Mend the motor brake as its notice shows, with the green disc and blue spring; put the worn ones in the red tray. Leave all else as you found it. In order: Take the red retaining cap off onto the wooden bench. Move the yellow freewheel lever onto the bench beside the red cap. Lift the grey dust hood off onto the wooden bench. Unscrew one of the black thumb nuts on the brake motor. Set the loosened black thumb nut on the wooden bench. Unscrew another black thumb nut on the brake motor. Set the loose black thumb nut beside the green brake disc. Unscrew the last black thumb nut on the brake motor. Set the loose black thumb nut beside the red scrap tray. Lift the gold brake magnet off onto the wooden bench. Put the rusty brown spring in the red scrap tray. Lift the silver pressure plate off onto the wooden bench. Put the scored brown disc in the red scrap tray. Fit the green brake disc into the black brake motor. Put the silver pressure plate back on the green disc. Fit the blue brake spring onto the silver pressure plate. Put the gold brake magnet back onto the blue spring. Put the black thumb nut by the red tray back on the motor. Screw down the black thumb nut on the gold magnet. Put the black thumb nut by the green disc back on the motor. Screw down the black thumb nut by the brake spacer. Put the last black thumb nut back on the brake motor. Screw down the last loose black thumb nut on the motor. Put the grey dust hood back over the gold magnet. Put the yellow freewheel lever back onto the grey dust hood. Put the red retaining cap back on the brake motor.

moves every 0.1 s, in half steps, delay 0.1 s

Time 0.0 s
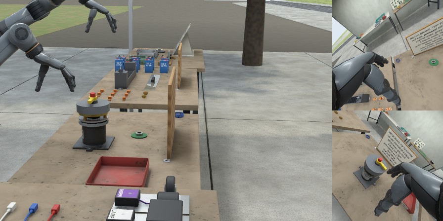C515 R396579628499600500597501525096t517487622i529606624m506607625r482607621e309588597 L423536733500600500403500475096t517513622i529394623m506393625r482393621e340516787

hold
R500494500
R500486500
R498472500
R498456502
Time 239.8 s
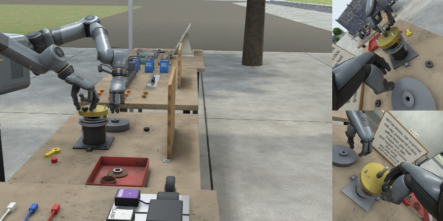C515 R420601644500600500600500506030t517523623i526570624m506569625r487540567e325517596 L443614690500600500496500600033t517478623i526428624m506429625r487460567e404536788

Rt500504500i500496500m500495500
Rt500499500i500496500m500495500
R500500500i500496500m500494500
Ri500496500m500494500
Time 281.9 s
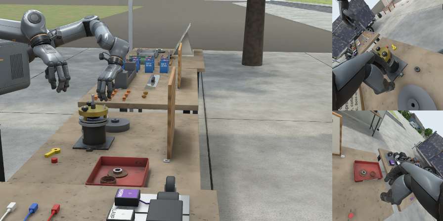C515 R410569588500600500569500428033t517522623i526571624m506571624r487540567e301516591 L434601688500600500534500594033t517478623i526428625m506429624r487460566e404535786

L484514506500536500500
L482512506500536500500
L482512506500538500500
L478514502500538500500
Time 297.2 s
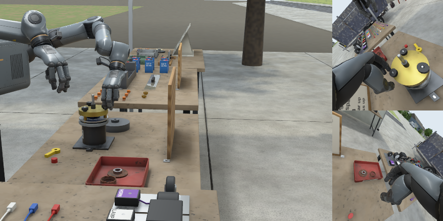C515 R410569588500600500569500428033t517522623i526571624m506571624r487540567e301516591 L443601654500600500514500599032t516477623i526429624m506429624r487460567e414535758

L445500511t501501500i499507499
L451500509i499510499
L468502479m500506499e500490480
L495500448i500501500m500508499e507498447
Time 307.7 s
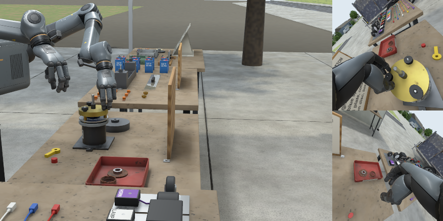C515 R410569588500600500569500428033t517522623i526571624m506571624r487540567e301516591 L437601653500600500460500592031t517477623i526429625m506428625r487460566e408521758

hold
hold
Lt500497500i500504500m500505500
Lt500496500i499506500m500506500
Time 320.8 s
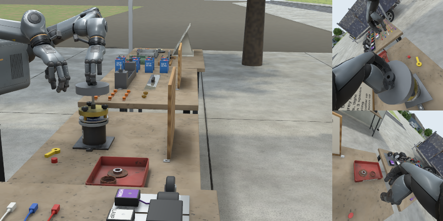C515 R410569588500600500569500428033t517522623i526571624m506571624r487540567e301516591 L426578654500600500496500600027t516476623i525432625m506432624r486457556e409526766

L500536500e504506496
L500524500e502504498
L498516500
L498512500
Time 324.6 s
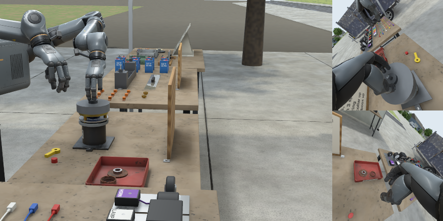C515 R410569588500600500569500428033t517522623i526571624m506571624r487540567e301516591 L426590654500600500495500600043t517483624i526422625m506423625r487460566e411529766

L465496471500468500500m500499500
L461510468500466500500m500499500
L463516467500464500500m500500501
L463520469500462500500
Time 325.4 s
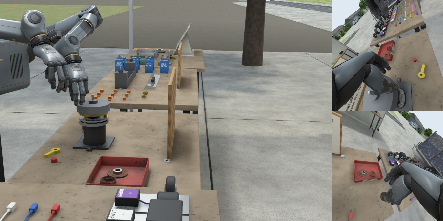C515 R410569588500600500569500428033t517522623i526571624m506571624r487540567e301516591 L411594641500600500447500585043t517483624i526423625m506423625r487460567e410523750

L463554469498462500500
L461560470498462500500
L463562469500464500500
L463564469500464500500e484530417
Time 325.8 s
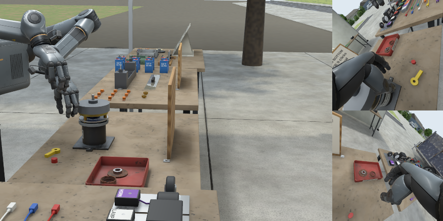C515 R410569588500600500569500428033t517522623i526571624m506571624r487540567e301516591 L402605634500600500425500567043t517483624i526423625m506423625r487460566e410528735

L465568473500468500500e480534422
L472566477500474500500e484538437
L483552488498484500500e490532461
L494534497
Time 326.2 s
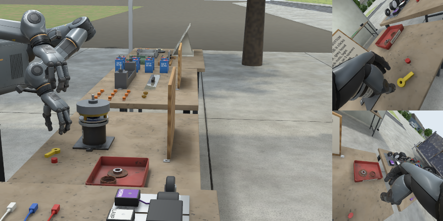C515 R410569588500600500569500428033t517522623i526571624m506571624r487540567e301516591 L395620628500600501412499547043t517483624i526423625m506423625r487460566e406535718

L500516500
L500506502500500500500
hold
hold
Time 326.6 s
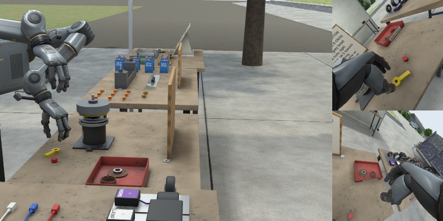C515 R410569588500600500569500428033t517522623i526571624m506571624r487540567e301516591 L394625628500600500410500544043t517483624i526423625m506423625r487460566e406538716

L498506500500498500500
L498518500500496500500
L498534500500496500500
L498544500
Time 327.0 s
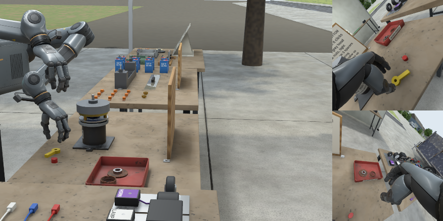C515 R410569588500600500569500428033t517522623i526571624m506571624r487540567e301516591 L394627628500600500410500543043t517483624i526423625m506423625r487460566e405540715

L500542502
L500534500
L500524500e497508494
L500514500
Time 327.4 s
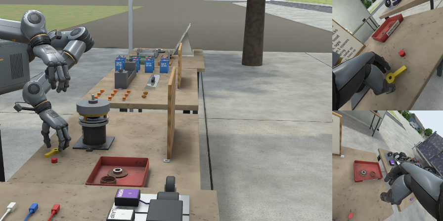C515 R410569588500600500569500428033t517522623i526571624m506571624r487540567e301516591 L394636628500600500409500542043t517483624i526423625m506423625r487460566e405546713

L500506500
hold
hold
Lt500497500i500503500m500503500
Lt500495500i499505500m500506500
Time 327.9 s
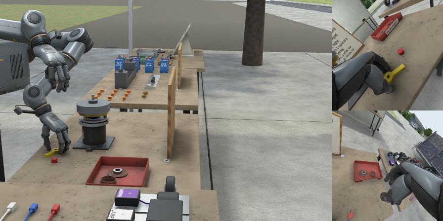C515 R410569588500600500569500428033t517522623i526571624m506571624r487540567e301516591 L394638628500600500409500542043t517483624i526423625m506423625r487460566e405546712

Lt500495500i499505500
Lt500495500i499505500m500506500
Lt500495500i499506500m500506500
Li499506500m500506500
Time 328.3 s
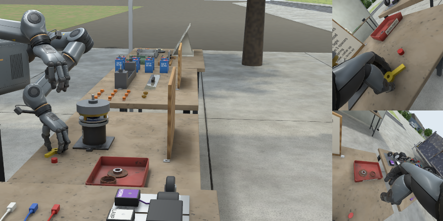C515 R410569588500600500569500428033t517522623i526571624m506571624r487540567e301516591 L394638628500600500409500542033t517479624i526429625m506429625r487460566e405546712

Lt500495500i499506500m500506500
Lt500499500i499506500m500506500
Lt501495499i500503499m500502499
Lt501487497i500505498m500504497r500500498
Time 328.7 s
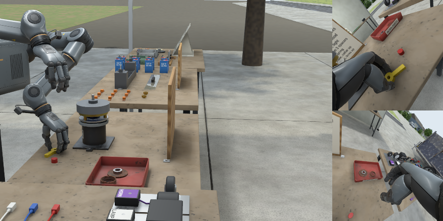C515 R410569588500600500569500428033t517522623i526571624m506571624r487540567e301516591 L394637628500600500409500542026t516478624i525434625m506435625r487460566e405546712

Lt502479494i500507497m500506496r500500497
Lt502479495i499508498m500507497
Li499510497m500509497r500500497
Lr500500497
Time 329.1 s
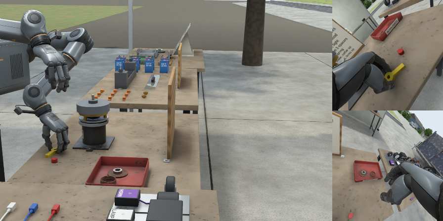C515 R410569588500600500569500428033t517522623i526571624m506571624r487540567e301516591 L394638628500600500409500542024t517475623i525434625m506435624r487460564e405546712

hold
Lr500500497
hold
L500498500
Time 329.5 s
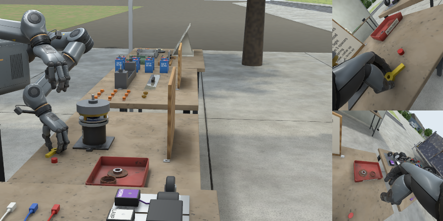C515 R410569588500600500569500428033t517522623i526571624m506571624r487540567e301516591 L394638628500600500409500542023t517475623i525434625m506435624r487459561e405546712

L500484500r500499498
L500464502
L505440506500498498500
L513422511500496500500t501481495r500499498e504452526
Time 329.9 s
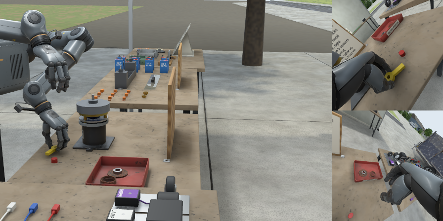C515 R410569588500600500569500428033t517522623i526571624m506571624r487540567e301516591 L394634628500600500409500542023t517475624i525434625m506435624r487459558e405544713

L520408516500494500500e505442536
L526402520500494500500e504444542
L530402523500492500500e502448544
L533404527500492500500e503454548
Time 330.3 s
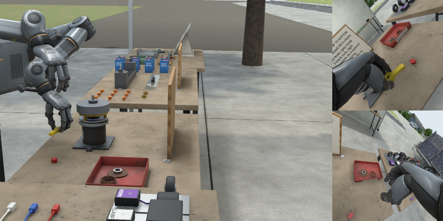C515 R410569588500600500569500428033t517522623i526571624m506571624r487540567e301516591 L398615631500600500408501538023t516475623i525434625m506435624r486458556e406532721

L537408531502492500500e501454550
L543412534502490500500e497458551
L554420541500486500500e499468554
L563432548500484502500e500474558
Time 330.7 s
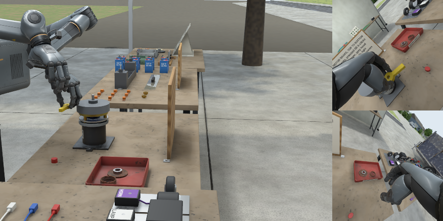C515 R410569588500600500569500428033t517522623i526571624m506571624r487540567e301516591 L406594638501600500405501532023t516475623i525434625m506435624r486458556e407522732

L565436550502484502500
L563440550502484500500
L554454543500486498500
L543474532500490500500
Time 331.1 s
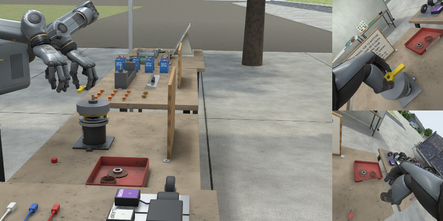C515 R410569588500600500569500428033t517522623i526571624m506571624r487540567e301516591 L420579649500600500402500520023t516475623i525435625m506435624r486458556e407518745

L526498520502494500500
L509516507
hold
L500504498
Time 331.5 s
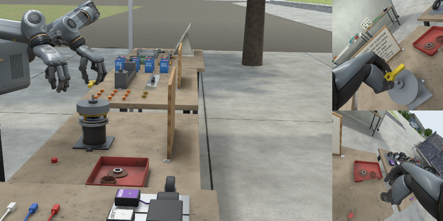C515 R410569588500600500569500428033t517522623i526571624m506571624r487540567e301516591 L427578653500600500401500515023t516475623i525435625m506435624r486458556e407518749

L500500500
hold
hold
L498504500500506498500
L496512500500512498500
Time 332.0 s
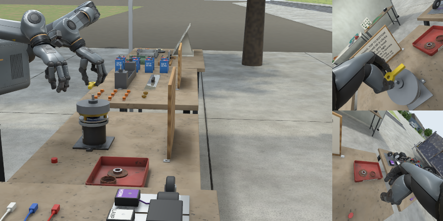C515 R410569588500600500569500428033t517522623i526571624m506571624r487540567e301516591 L427578653500600501401500515023t516475623i525435625m506435624r486458556e407518749

L498526502500510498500
L500538502500506498500e506510501
L500536500e504508500
L500524500e504506498
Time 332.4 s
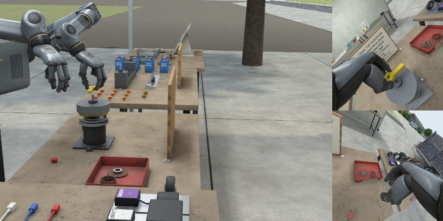C515 R410569588500600500569500428033t517522623i526571624m506571624r487540567e301516591 L426584654502600500402502522023t516475623i525435625m506436624r486458556e408520750

L498516500
L498510500
L500506500
hold
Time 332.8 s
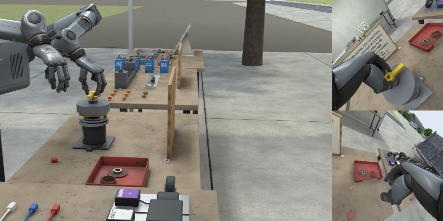C515 R410569588500600500569500428033t517522623i526571624m506571624r487540567e301516591 L426588653502600501403502522023t516475623i525435625m506436624r486458556e409521749

hold
hold
L500510500
L500520500
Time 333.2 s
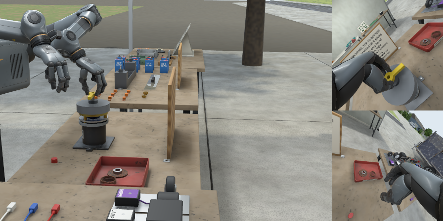C515 R410569588500600500569500428033t517522623i526571624m506571624r487540567e301516591 L426588653502600500403502522023t516475623i525435625m506436624r486458556e409521749

L498522500
L498518500
L500510500
hold
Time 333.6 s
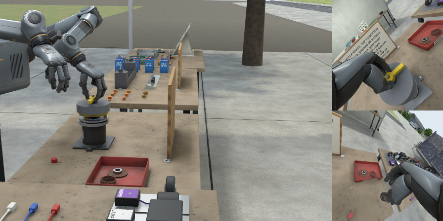C515 R410569588500600500569500428033t517522623i526571624m506571624r487540567e301516591 L426593653502600500403502522023t516475623i525435625m506436624r486458556e410523749

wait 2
Lt501491498i500505499m500504499
L500500502t500499500i500500501m500501500
Lt500501500i500499500m500499500
L500500500t500501500i500499500m500498500
L500498500t500502499i500498499m500498499
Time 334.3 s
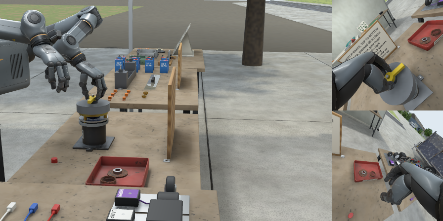C515 R410569588500600500569500428033t517522623i526571624m506571624r487540567e301516591 L426593654502600500403502522026t516477624i525433625m506434625r486458556e410523749

L500496500t500502500i500497500m500497500
L500494500t500508500i501491500m500490500r500501504
L500494500t501507500i501490500m500489500r500502506
Lt501505500r500503507
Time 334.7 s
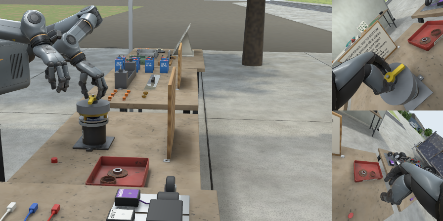C515 R410569588500600500569500428033t517522623i526571624m506571624r487540567e301516591 L426592653502600500403502522037t516481623i526427625m506428625r487458558e410523749

Lr500501506
Lm500499500r500500504
Lr500499503
L498498500
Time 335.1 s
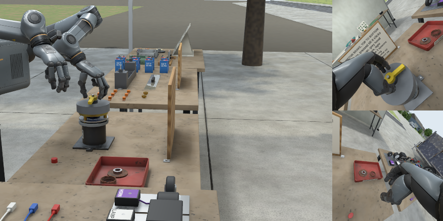C515 R410569588500600500569500428033t517522623i526571624m506571624r487540567e301516591 L426592653502600500403502522046t517485623i526422625m506422624r487460565e410523749

L498486500
L498474498500502500500t500497500i500503500m500503500
L493468489500510500500t500495500i500505500m500505500
L488468477500518500500t500495500
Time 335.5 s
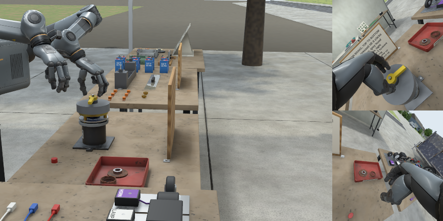C515 R410569588500600500569500428033t517522623i526571624m506571624r487540567e301516591 L426588653502600500403502524044t517484623i526423625m506423624r487460566e409522749

L480482464500528500500t500496500i500505500m500505500e495492490
L476498454500534500500t501500500i500501500m500501500
L473506452500534500500t500495499i500503499m500502499r500500499
L473508452498536502500t500499500i500501500m500501500r500500501
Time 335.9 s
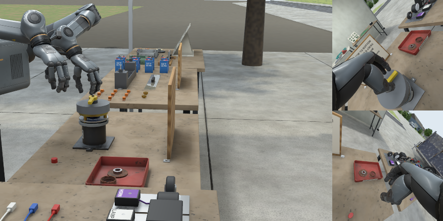C515 R410569588500600500569500428033t517522623i526571624m506571624r487540567e301516591 L421585644502600500410501544035t517480623i526428625m506428624r487460566e409521747

L474518454498536502500t500497500i500502500m500502500r500501500
L476528454500536500500t501491498i500505499m500505499r500500498
L473538452500536500500t500499500i500501500m500501500r500500499e505520469
L473544452498536500500t500502501i500499501m500499501r500500501e505524469
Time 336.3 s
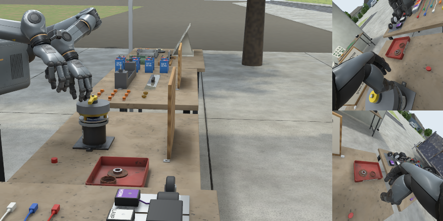C515 R410569588500600500569500428033t517522623i526571624m506571624r487540567e301516591 L415590634501600500426501567025t517473622i525432624m506431624r487460565e410525742

L473548452498536500500i500497501e505530469
L476548454500536500500r500500501e505534467
L476546454500534500500m500499500e503532464
L473546452498534500500e498528462
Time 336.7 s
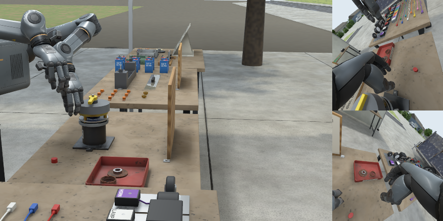C515 R410569588500600500569500428033t517522623i526571624m506571624r487540567e301516591 L409600623501600500448500585032t517478624i526429625m506429625r487460567e411531734

L473548452498536500500e496530460
L474548454500536500500e496536462
L474546454500536502500e492534457
L476546454500534502500
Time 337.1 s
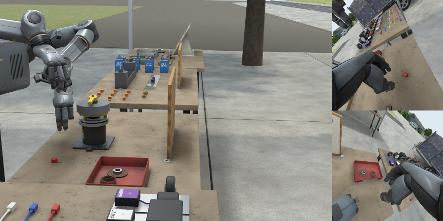C515 R410569588500600500569500428033t517522623i526571624m506571624r487540567e301516591 L403611613500600500473500596032t517478624i526429625m506429625r487460567e410538725

L478550458498530500500
L481552466498526500500
L488542481500516500500
L495528492
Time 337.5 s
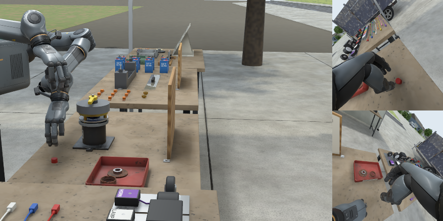C515 R410569588500600500569500428033t517522623i526571624m506571624r487540567e301516591 L398622604499600500494500600032t517478624i526429625m506429625r487460567e407546716

L500514500
L500504502
hold
L500500500
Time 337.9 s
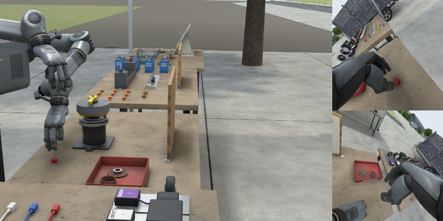C515 R410569588500600500569500428033t517522623i526571624m506571624r487540567e301516591 L398625604500600500495500600032t517478624i526429625m506429625r487460567e407549714

L500502500
L500508502500502500500
L500518504
L500534502
L500546502e497524492
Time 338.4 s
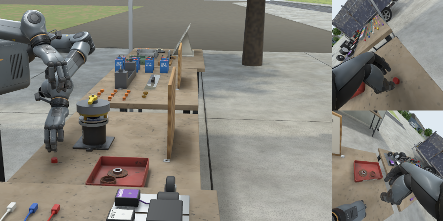C515 R410569588500600500569500428033t517522623i526571624m506571624r487540567e301516591 L398627604500600500496500600032t517478624i526429625m506429625r487460567e407550714

L500544500e497522494
L498536500e499516494
L500524500e497512494
L500514500500500498500
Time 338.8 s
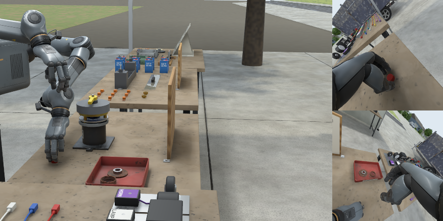C515 R410569588500600500569500428033t517522623i526571624m506571624r487540567e301516591 L398636604500600500496500600032t517478624i526429625m506429625r487460567e406555713

hold
hold
Lt500496500i500503500m500503500
Lt500494500i499505500m500505500
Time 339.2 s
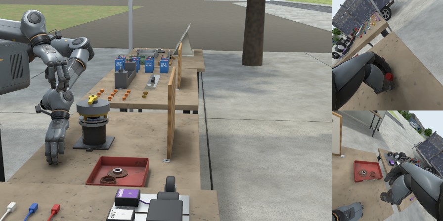C515 R410569588500600500569500428033t517522623i526571624m506571624r487540567e301516591 L398637604500600500496500600032t517478624i526429625m506429625r487460567e406556712

Li500505500m500505500
L500504500t500493500i499505500m500506500
Lt500494500i499506500m500506500
Lt500493499i499506500m500506500
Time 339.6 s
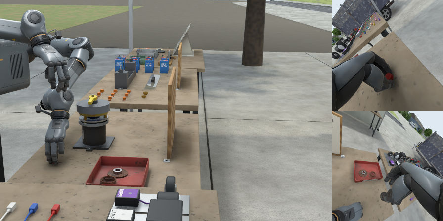C515 R410569588500600500569500428033t517522623i526571624m506571624r487540567e301516591 L398637605500600500496500600022t517474624i525435625m506435625r487460567e406556712

Lt500492499i499506500m500506500
Lt500496499i499506500m500506500
Lt501493498i500503499m500502499
Lt502485496i500506498m500504497r500500498
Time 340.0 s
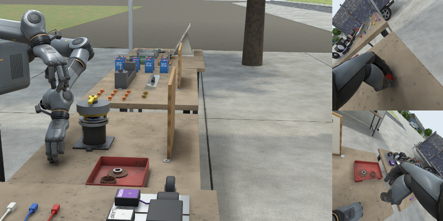C515 R410569588500600500569500428033t517522623i526571624m506571624r487540567e301516591 L398637604500600500496500600015t516472624i525440626m506440626r487460567e406556712

Lt502477493i499508496m500507496r500500497
Lt502477493i499509497m500508496
Lt502478493i499511496m500509496r500500497
Lr500500497
hold
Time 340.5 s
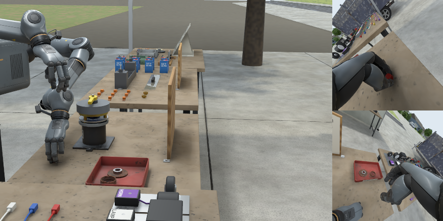C515 R410569588500600500569500428033t517522623i526571624m506571624r487540567e301516591 L398638604500600500496500600013t516470624i525440625m506440624r487460564e406556712

Lr500500497
hold
L500500500
L500486500r500499498
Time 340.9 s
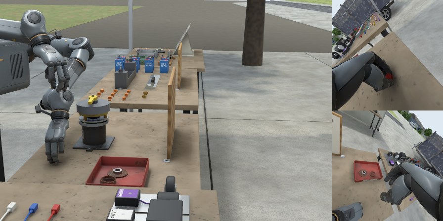C515 R410569588500600500569500428033t517522623i526571624m506571624r487540567e301516591 L398638604500600500496500600013t516470624i525440625m506440624r487460560e406556712

L502468502
L507446513
L515432529t503479493r500499498
L524426544
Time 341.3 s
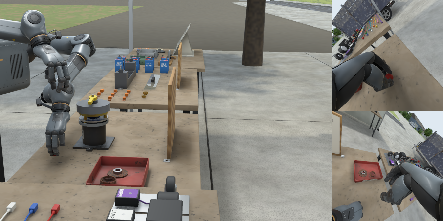C515 R410569588500600500569500428033t517522623i526571624m506571624r487540567e301516591 L399629606500600500496500600013t516470624i525440625m506440624r487459558e407552715

L531426555e520444562
L534426559e516446565
L532426561e512452567
L532426561e508458567
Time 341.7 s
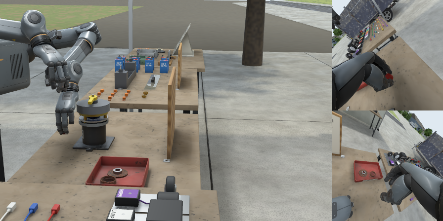C515 R410569588500600500569500428033t517522623i526571624m506571624r487540567e301516591 L406613618501600500496500600013t516470624i525440625m506440624r487458556e411540728

L534426559e503458568
L534428561
L534426561
L534428561
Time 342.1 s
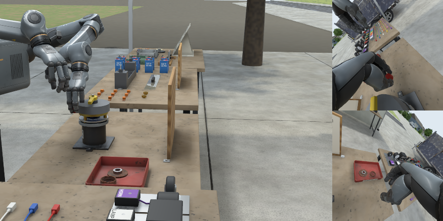C515 R410569588500600500569500428033t517522623i526571624m506571624r487540567e301516591 L414597632501600499496501600013t516470624i525440625m506440624r487458556e413532743

L534430563
L537434567e488480563
L539440567e486482560
L532458557
